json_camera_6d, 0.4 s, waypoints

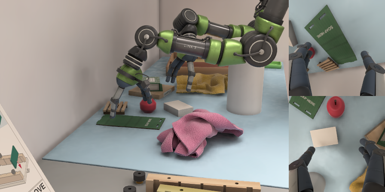R 129 -48 1548, -25 95 17, -43 -27 86, 115, tips 0 -67 146, 12 65 147, -12 65 147. L -45 33 1379, 1 85 53, -77 34 -53, 126, tips 0 73 145, 12 -72 147, -12 -72 147. Base. Camera 504, -1 -96 -29
{"right": {"position": [0.129, -0.048, 1.548], "rotation": [-0.867, -0.136, -0.480, -0.434, -0.268, 0.860], "gripper": 0.115, "thumb": [0.000, -0.067, 0.146], "index": [0.012, 0.065, 0.147], "middle": [-0.012, 0.065, 0.147]}, "left": {"position": [-0.045, 0.033, 1.379], "rotation": [0.632, 0.402, -0.662, -0.774, 0.345, -0.531], "gripper": 0.126, "thumb": [0.000, 0.073, 0.145], "index": [0.012, -0.072, 0.147], "middle": [-0.012, -0.072, 0.147]}, "base": [0.000, 0.000, 0.000]}

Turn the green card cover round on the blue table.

{"right": {"position": [0.134, -0.021, 1.514], "rotation": [-0.843, -0.121, -0.524, -0.484, -0.254, 0.838], "gripper": 0.114, "thumb": [0.000, -0.066, 0.146], "index": [0.012, 0.065, 0.146], "middle": [-0.012, 0.065, 0.146]}, "left": {"position": [-0.038, 0.048, 1.407], "rotation": [0.223, 0.315, -0.923, -0.974, 0.106, -0.199], "gripper": 0.126, "thumb": [0.000, 0.073, 0.145], "index": [0.012, -0.072, 0.146], "middle": [-0.012, -0.072, 0.146]}, "base": [0.000, 0.000, 0.000]}
